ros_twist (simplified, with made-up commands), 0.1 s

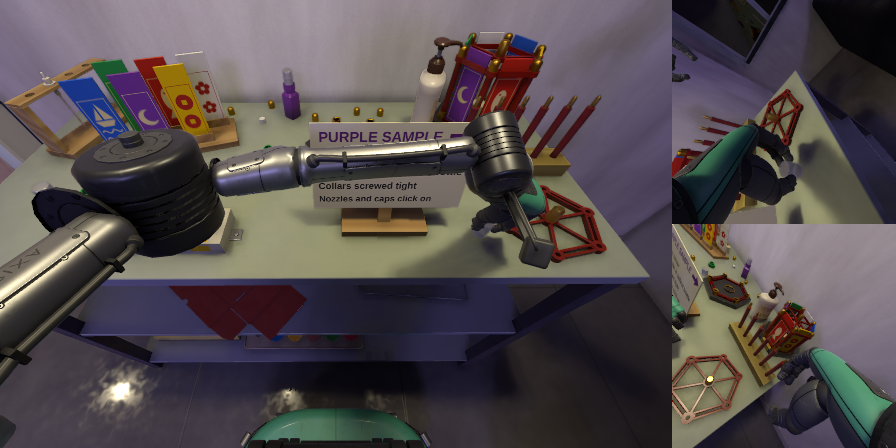R 539 -526 1050, -1 1 -100, 87 49 0, 38, tips 15 20 124, 23 73 125, 6 73 125, -10 40 66, -21 39 60. L 453 -258 855, 27 5 -96, -17 98 0, 16, tips 15 -30 124, 24 -60 125, 7 -61 125, -10 -41 57, -22 -41 51. Base. Head 0 40. Camera 171 0 1219, 61 0 -79, 0 -100 0

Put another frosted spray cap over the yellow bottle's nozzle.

right_twist: {linear: {x: 0.000, y: 0.000, z: 0.000}, angular: {x: 0.00, y: 0.00, z: 0.00}}
right_gripper: {position: 0.038}
right_thumb: {thumb_x: 0.000, thumb_y: 0.000, thumb_z: 0.000}
right_index: {index_x: 0.000, index_y: 0.000, index_z: 0.000}
right_middle: {middle_x: 0.000, middle_y: 0.000, middle_z: 0.000}
right_ring: {ring_x: 0.000, ring_y: 0.000, ring_z: 0.000}
right_little: {little_x: 0.000, little_y: 0.000, little_z: 0.000}
left_twist: {linear: {x: -0.027, y: 0.109, z: 0.171}, angular: {x: -0.01, y: 0.00, z: 0.16}}
left_gripper: {position: 0.001}
left_thumb: {thumb_x: 0.000, thumb_y: 0.000, thumb_z: 0.000}
left_index: {index_x: 0.000, index_y: 0.000, index_z: 0.000}
left_middle: {middle_x: 0.000, middle_y: 0.000, middle_z: 0.000}
left_ring: {ring_x: 0.000, ring_y: 0.000, ring_z: 0.000}
left_little: {little_x: 0.000, little_y: 0.000, little_z: 0.000}
cmd_vel: {linear: {x: 0.000, y: 0.000}, angular: {z: 0.00}}
head: {pan: 0.00, tilt: 0.00}
